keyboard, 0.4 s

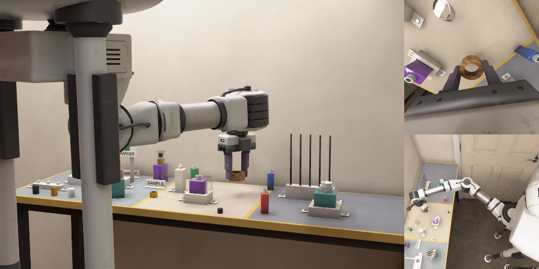R 105 355 1614, 0 100 0, 80 0 60, 49. Base. Camera 422, 0 14 99, 100 0 0

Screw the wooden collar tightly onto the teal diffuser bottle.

> d38 r52 s59 q20 x6
